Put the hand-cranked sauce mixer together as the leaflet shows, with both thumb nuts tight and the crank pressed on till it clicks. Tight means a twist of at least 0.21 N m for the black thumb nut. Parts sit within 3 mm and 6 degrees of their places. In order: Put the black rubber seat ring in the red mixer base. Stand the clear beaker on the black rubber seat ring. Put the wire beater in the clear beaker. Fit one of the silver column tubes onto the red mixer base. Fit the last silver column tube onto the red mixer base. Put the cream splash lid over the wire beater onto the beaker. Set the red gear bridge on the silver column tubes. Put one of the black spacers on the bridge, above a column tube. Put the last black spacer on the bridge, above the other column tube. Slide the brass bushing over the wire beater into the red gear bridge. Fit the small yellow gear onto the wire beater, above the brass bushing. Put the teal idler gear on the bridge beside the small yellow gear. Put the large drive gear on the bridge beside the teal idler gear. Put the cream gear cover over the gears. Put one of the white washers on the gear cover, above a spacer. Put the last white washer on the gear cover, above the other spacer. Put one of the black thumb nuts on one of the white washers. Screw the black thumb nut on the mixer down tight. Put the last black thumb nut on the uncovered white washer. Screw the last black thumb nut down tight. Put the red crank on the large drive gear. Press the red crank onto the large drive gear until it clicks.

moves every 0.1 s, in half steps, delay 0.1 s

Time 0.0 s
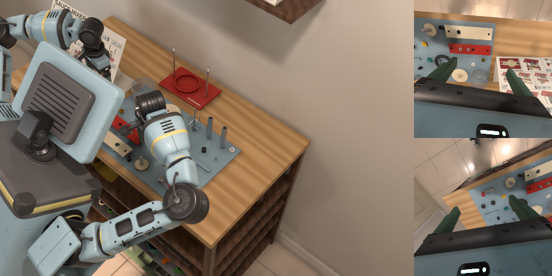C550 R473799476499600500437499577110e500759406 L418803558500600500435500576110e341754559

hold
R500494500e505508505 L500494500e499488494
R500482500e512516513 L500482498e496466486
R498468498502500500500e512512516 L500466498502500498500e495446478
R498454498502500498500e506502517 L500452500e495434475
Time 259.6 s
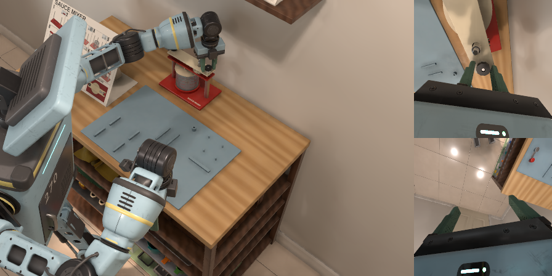C550 R483768406499600501515499599110e447746347 L516822600500600500590500545035e444779577

L500500500500392500500
L500500500498390500500
L500500500498390500500
L500500500500390500500
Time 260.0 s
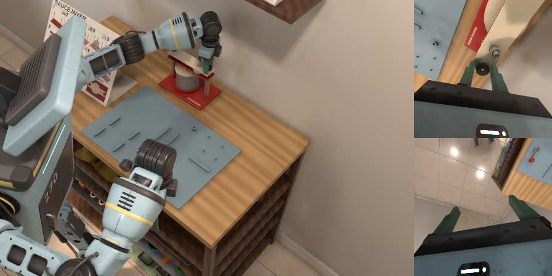C550 R483768406500600501515499599110e447746347 L516822600499600500516500599035e444780576

L500500500500390502500e502500498
L500500500500390500500
L500500500500390500500
L500500500500392500500
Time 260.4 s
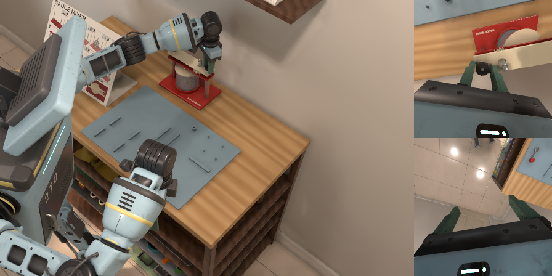C550 R483768406499600501515499599110e448746347 L516822600499600500446499584035e445781576

L500500500500392500500
L500500500500390500500
L500500500500390500500
L500500500500390500500
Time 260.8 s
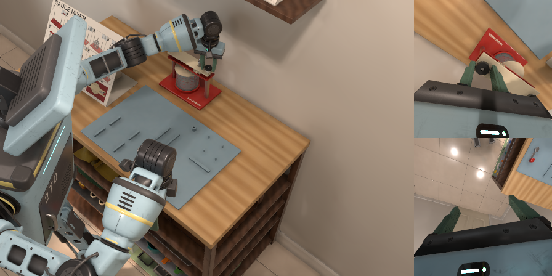C550 R483768406500600501515499599110e448746347 L516822600499600500401499516035e446783575

L500500500500390500500
L500500500500392500500e502504498
L500500500500392500500
L500500500500390500500
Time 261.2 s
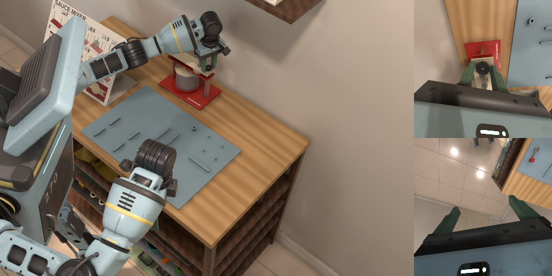C550 R483768406500600501515499599110e448746347 L516822600499600500422499438035e446784574

L500502498500398500500
L502500500500436500500
hold
L500500500
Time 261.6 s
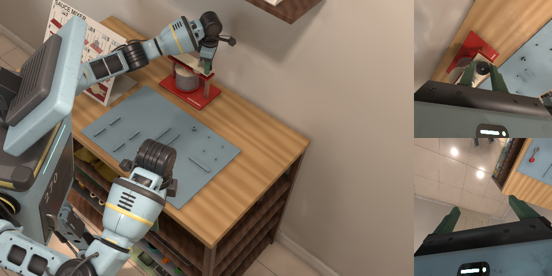C550 R483768406500600501515499599110e448746347 L516822600499600500479500402035e447786573

L500500500500500500484
L500500500
hold
hold
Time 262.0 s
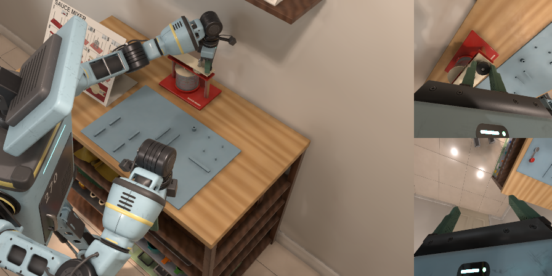C550 R483768406500600501515499599110e448746347 L516822600499600500481499402029e447786572

L500500500500508500500
L500500500500548500500
L500500500500588500500
L500500500500606500500
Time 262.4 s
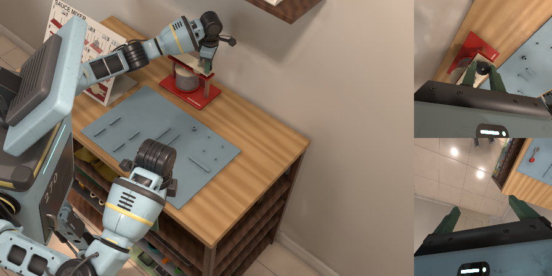C550 R483768406500600501515499599110e448746347 L516822600499600500466499406029e447786573

L500500500500610498500
L500500500500610498500e491488509
L500500500500610500500
L498500500502610500500
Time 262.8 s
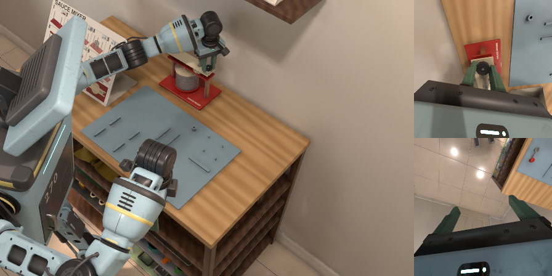C550 R483768406500600501515499599110e447746347 L516822600499600499404499471029e446783574

L498500500502608500500
L498500500500608500500
L498500500500610500500
L498500500500610500500
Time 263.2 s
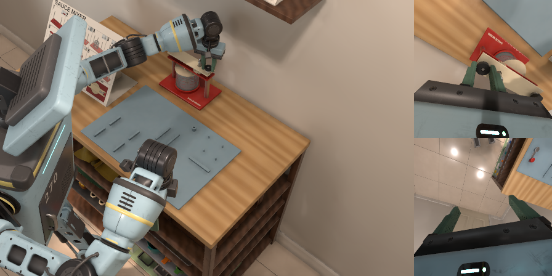C550 R484768406499600501515499599110e447746347 L516822600499600500409499542029e445782575

L498500500500610500500
L498500500500610500500
L498500500500610500500
L498500500500610500500
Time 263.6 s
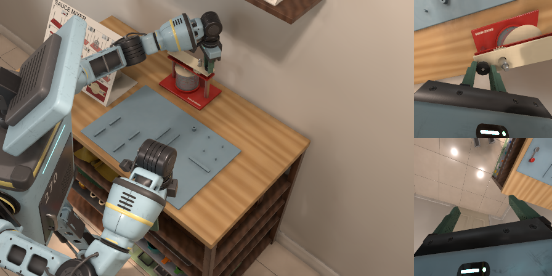C550 R484768406499600501515499599110e447746347 L517822600499600500471500596029e445781576

L498500500500610500500e495490507
L498500500500610500500
L498500500500608500500
L498500500500608500500
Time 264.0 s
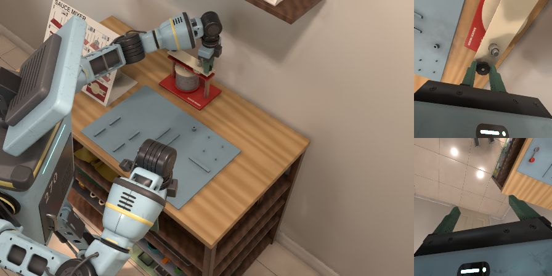C550 R483768406499600501515499599110e447746347 L517822600499600500552500586029e444779577

L498500500502610500500
L498500500502610500500
L498500500500610500500
L498500500500610500500
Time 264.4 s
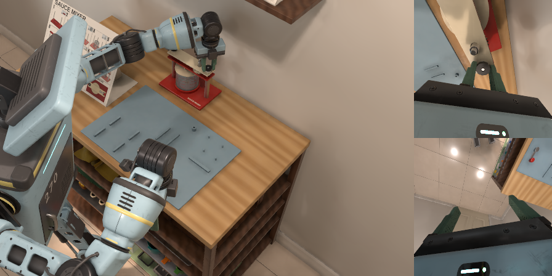C550 R484768406500600501515499599110e447746347 L516822600499600500598501519029e444778577

L498500500500610500500
L498500500500610498500
L498500500500602498500
L500500500500562500500
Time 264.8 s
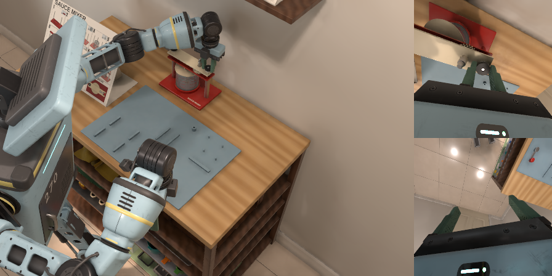C550 R484768406500600501515499599110e447746347 L516823600499600500580501440029e444778578

L500500500500522500500
hold
hold
L498500500500454500510e496496503
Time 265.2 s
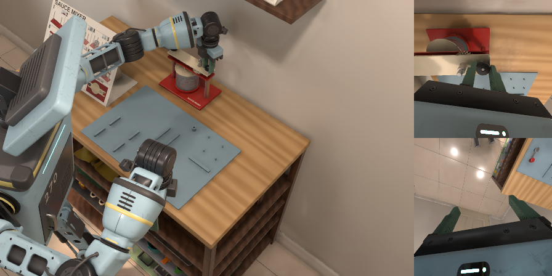C550 R483768406500600501515499599110e447746347 L516823600499600500560501420029e444777578

L498500500500408500506
L500500500500392500500
L502502500500392500500
L500500500500392500500
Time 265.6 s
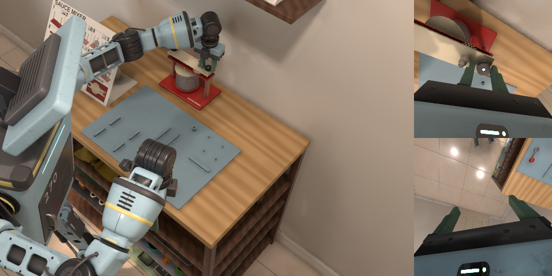C550 R483768406500600501515499599110e447746347 L516823600499600500593501463035e443778578

L500500500500392500500
L500500500500390500500
L500500500500390500500
L500500500500392500500e500500500
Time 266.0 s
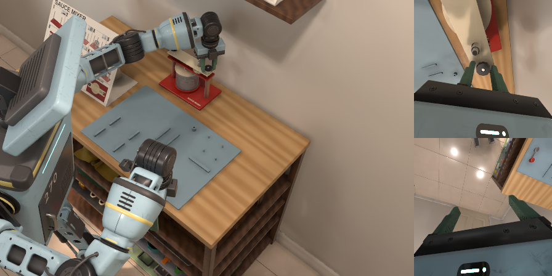C550 R483768406500600501515499599110e447746347 L516823600499600501590500544035e444779577

L500500500500392500500
L500498500500392500500
L500500498498392500500
L500502500498390500500
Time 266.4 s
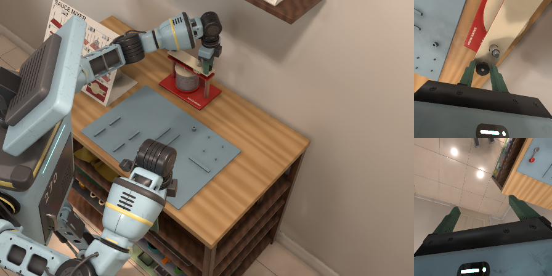C550 R483768406500600501515499599110e447746347 L516822600499600501529499596035e444780577

L500502502500390500500
L500500500500392500500
L500500498500392500500
L500500500500392500500
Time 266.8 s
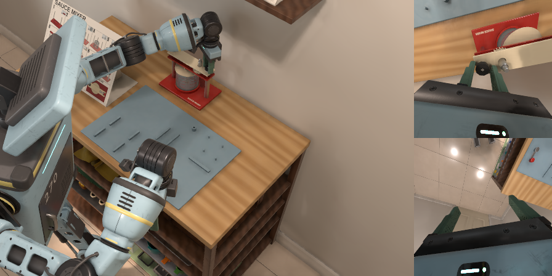C550 R483768406500600501515499599110e447746347 L516823600499600500449500586035e445781576

L500500500500400500500e502500500
L500500500500438500500
L500498502500478500500
L500500500
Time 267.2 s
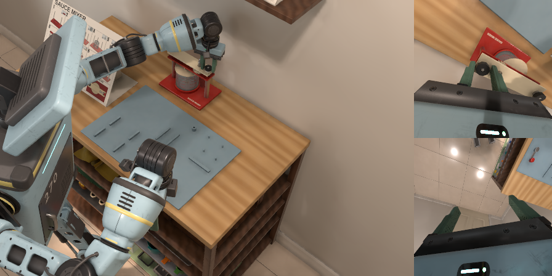C550 R483768406500600501515499599110e447746347 L516823600499600500406499535035e445782575

L500500500500500500484
hold
hold
hold
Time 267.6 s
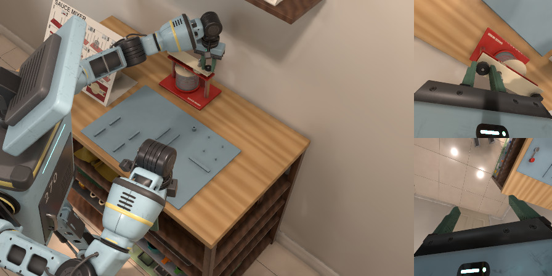C550 R483768406499600501515499599110e447746347 L516823600499600500406499533028e445782575

L498500500500508500500
L498500500500542500500
L498500500500580500500
L498500500500598500500
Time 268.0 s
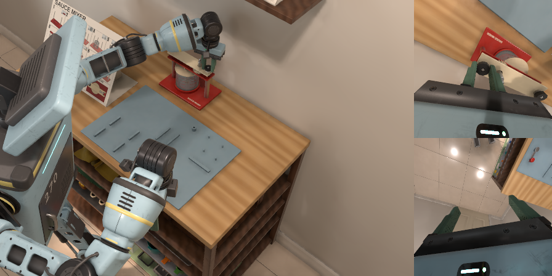C550 R484768406500600501515499599110e447746347 L516823600499600500415499553027e445781576

L498500500500602500500
L498500500500602500500
L498500500500602500500
L498500500500600500500
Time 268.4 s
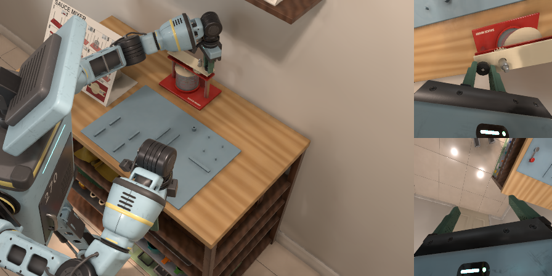C550 R484768406499600501515499599110e447746347 L516823600499600500466500594027e445781576

L498500500500600500500
L498500500500602500500
L498500500502602500500
L498500500502602500500
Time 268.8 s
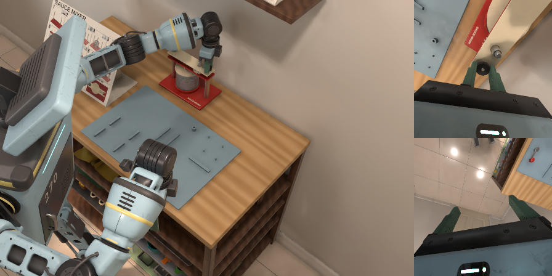C550 R483768406499600501515499599110e447746347 L516823600499600500541500591027e444780576

L498500500500602500500
L498500500500602500500
L498500500500596500500e493490507
L498500500500560500500
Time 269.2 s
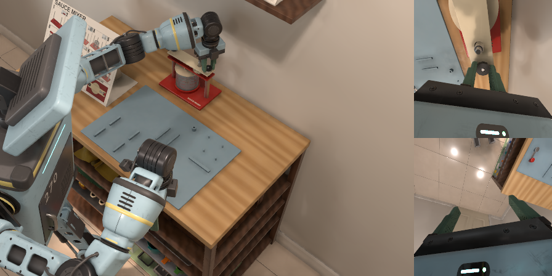C550 R483768406499600501515499599110e447746347 L516823600499600500593501538027e444779577

hold
L498500500500506500500
hold
L498500500500504500510
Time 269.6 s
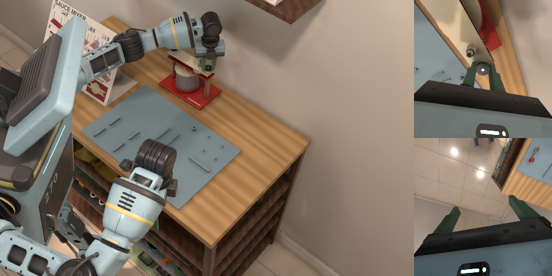C550 R483768406500600501515499599110e448746347 L516823600499600500599501513027e444778578

L498500500500502500509
L500500500
hold
hold
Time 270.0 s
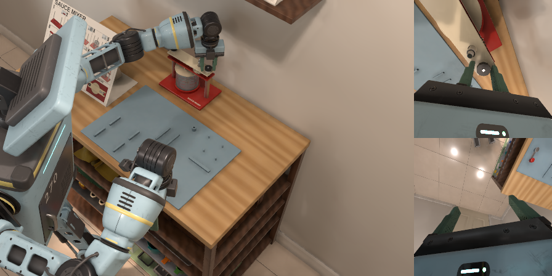C550 R483768406500600501515499599110e448746347 L516823600499600500599501513036e444778578

hold
hold
L500470500
L497442494500500500503
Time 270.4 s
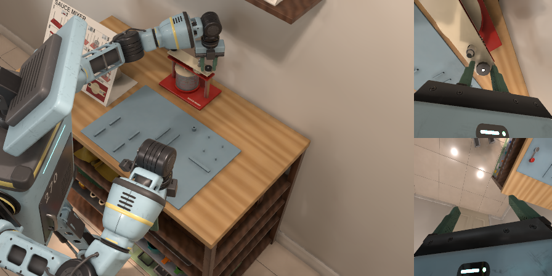C550 R483768406499600501515499599110e448746347 L516822600499600500599501512036e444778578

L488432469500492500500
L478442438500484500500
L469472417500480500500
L463504406500480500500
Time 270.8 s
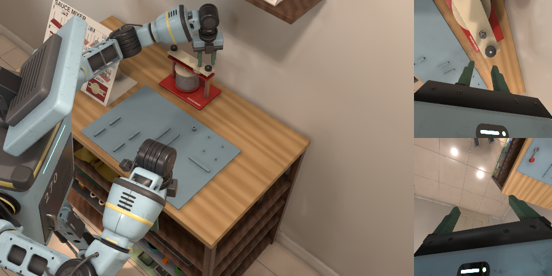C550 R483768406499600501515499599110e448746347 L513809591500600501598500520039e441775580

L463524404500480502500
L463534404498482502500
L463538404498482500500
L463540404498482500500
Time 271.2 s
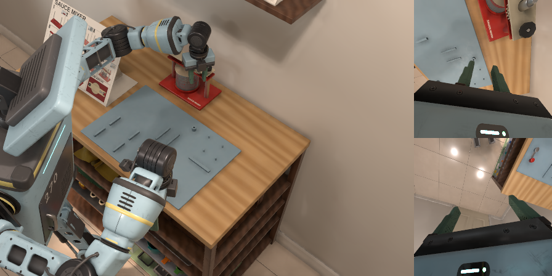C550 R483768406499600501515499599110e448746347 L505814570500600502594500534039e433778585

L463540404498482500500
L465540404498484500500
L464538402496484503500e505516493
L465538404498482502500
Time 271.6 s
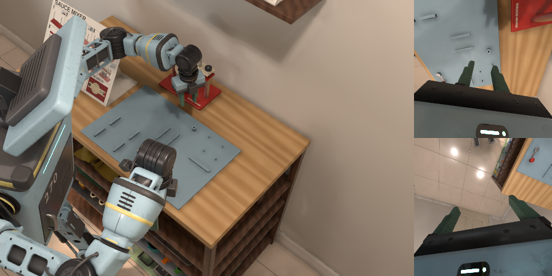C550 R483768406499600501515499599110e448746347 L497822549500600502589499546039e430781585

L463538404498482500500
L463540404498484500500
L465536406498484500500
L465536406500482500500
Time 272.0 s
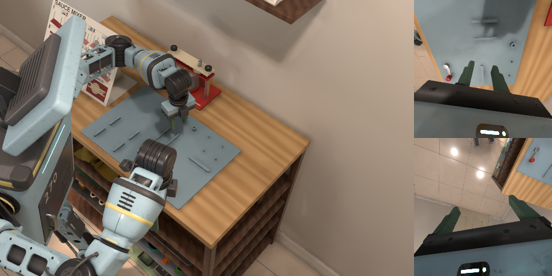C550 R483768406499600501515499599110e447746347 L488831526500600501581499558039e435789580

L463538406500482500500
L465538406498482500500
L465542408498482502500e536536455
L466544412500482502500e534532455
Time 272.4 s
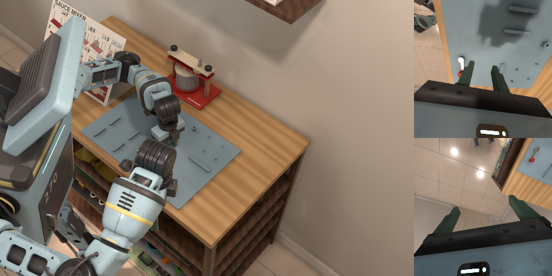C550 R483768406500600501515499599110e447746347 L481839507500600500573500568039e440798573

L472542427500484500500
L479538446500486500500
L488530469500492500500
L494520487498496500500
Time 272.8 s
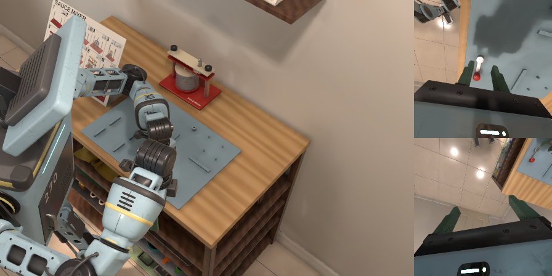C550 R483768406500600501515499599110e447746347 L475848493499600501565499576039e446805563

L499510496
hold
hold
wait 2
L502526498
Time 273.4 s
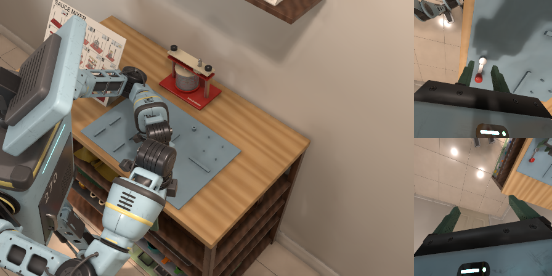C550 R483768406500600501515499599110e447746347 L475850492499600500564500577039e445807562

L502550498
L500552498
L502538500
L500526500
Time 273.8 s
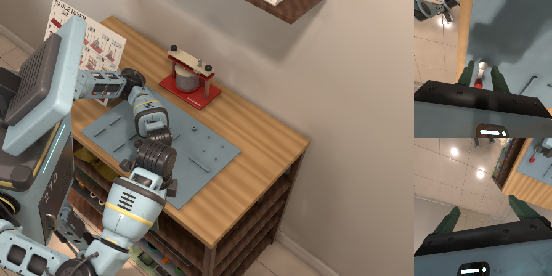C550 R483768406499600501515499599110e447746347 L475858492499600500564500577039e444810562

L500514500
L500506498
hold
L500500500
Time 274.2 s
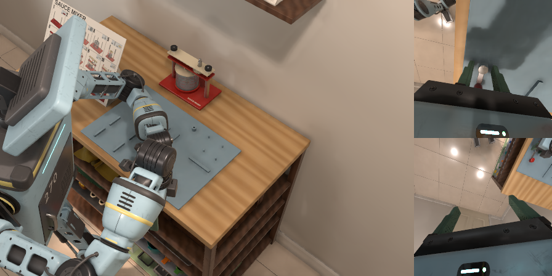C550 R483768406500600501515499599110e447746347 L475862492499600500564500577039e443811561

L500500500500500500461
hold
hold
hold
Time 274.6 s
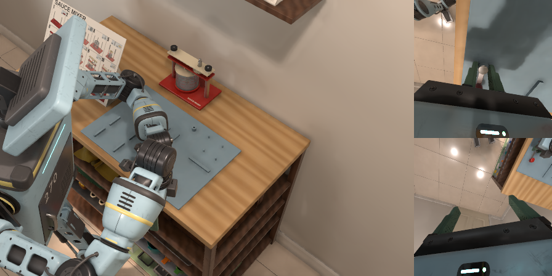C550 R483768406500600501515499599110e447746347 L475862492499600500564500577021e443811561

L500500500
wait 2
L500480500
L501458504
L509438523
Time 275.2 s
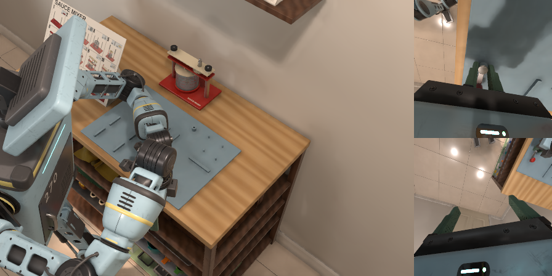C550 R483768406499600501515499599110e447746347 L475859492499600500564500577021e443811561

L514428546
L519432568
L525444577
L528454585500498500500
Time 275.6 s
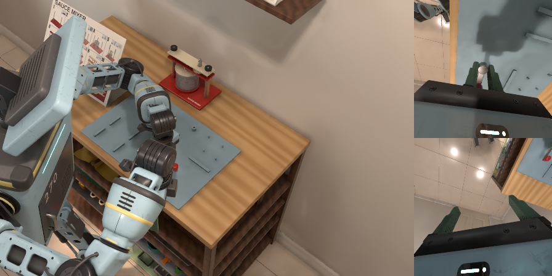C550 R483768406500600501515499599110e447746347 L479844503500600500564500577021e443802568

L528460589
L528464589
L528464591502500500500
L528464591
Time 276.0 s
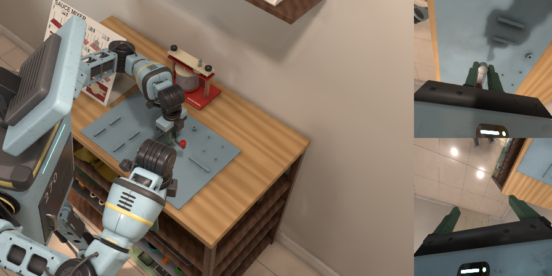C550 R483768406500600501515499599110e447746347 L485835523499600500564500577021e436791579

L528464591
L528464591
L528464589
L526464589
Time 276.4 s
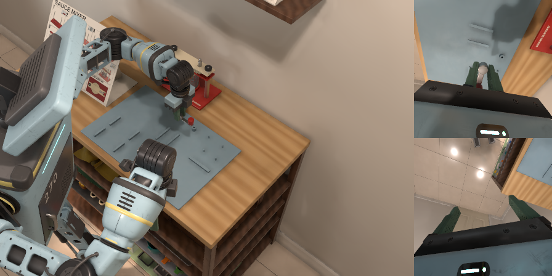C550 R483768406500600501515499599110e447746347 L491827543499600501564500577021e429782585

L526464589
L528464591
L528464591
L528464589500498500500
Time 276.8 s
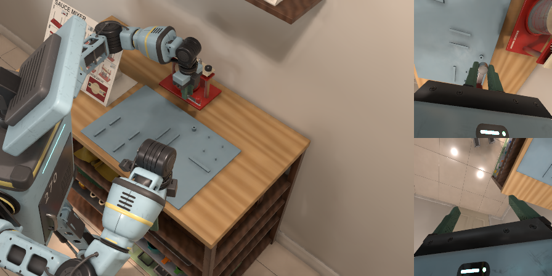C550 R483768406500600501515499599110e447746347 L498819563499600500564500577021e426776588

L528464589
L528464589
L528466591
L531470593
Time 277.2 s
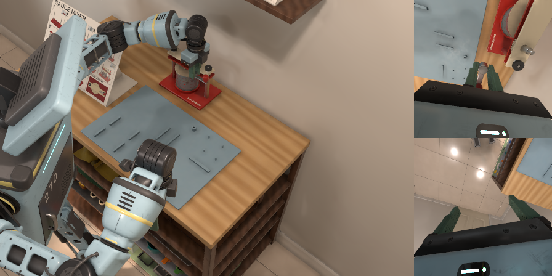C550 R483768406500600501515499599110e447746347 L504811583499600500563501578021e429775587

L530476591
L524492575
L518508560504498499500
L513514539
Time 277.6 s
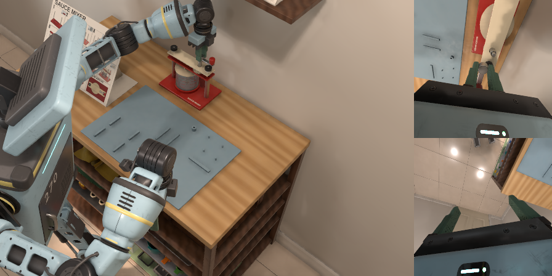C550 R483768406500600501515499599110e447746347 L510808602499600500563501578021e439774581

L508514517
L503508506
hold
L500500500
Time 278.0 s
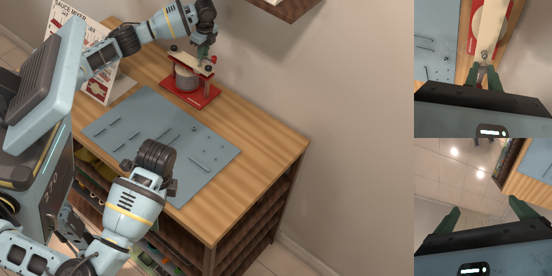C550 R483768406500600501515499599110e447746347 L511810605499600501562500578021e440774580

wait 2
L493506507
L484512514498502498500
L485514512
L495512505500500500500
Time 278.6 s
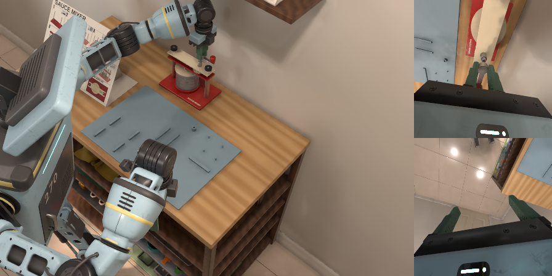C550 R484768406499600501515499599110e447746347 L509812606499600500563500578021e438774582

L498510502
L500510500
L500508500
L500508500e494496503
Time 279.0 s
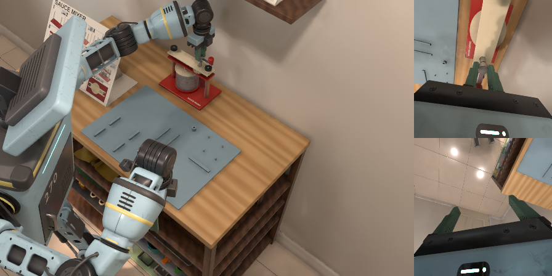C550 R483768406499600501515499599110e447746347 L508814607499600500563500578021e437775582

hold
hold
hold
L500506500
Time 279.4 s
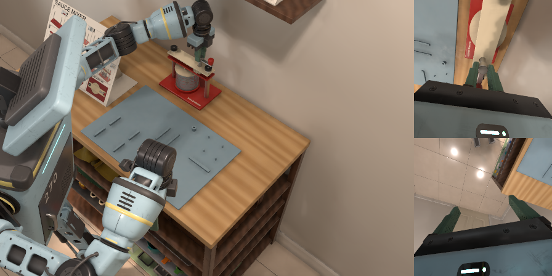C550 R483768406500600501515499599110e447746347 L508815607499600500563500578021e437775583

L500512500500500500510
L500510500500500500509
hold
hold
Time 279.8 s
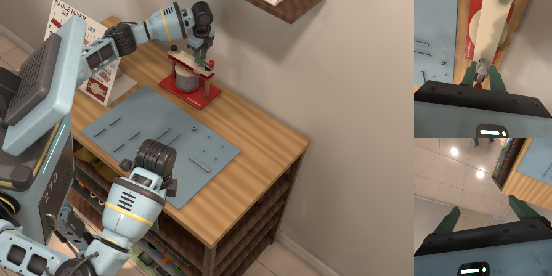C550 R483768406500600501515499599110e447746347 L508817607499600500563500578030e436775583

hold
L500498500
L500494500
L500482500
L500472500
L500480498
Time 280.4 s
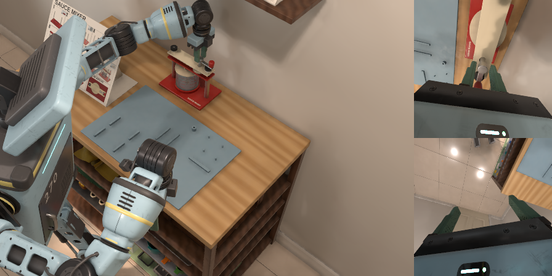C550 R483768406500600501515499599110e447746347 L508814607499600500563500578030e437775583

L500494498
hold
L500500502500500500470
hold
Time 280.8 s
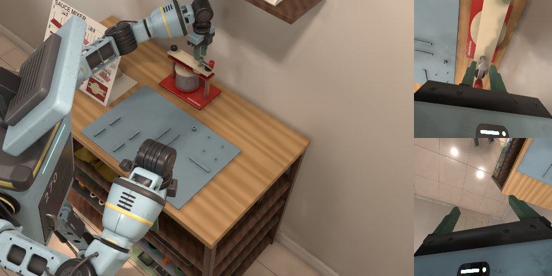C550 R483768406500600501515499599110e447746347 L508813607499600500563500578030e437774583

hold
hold
hold
hold
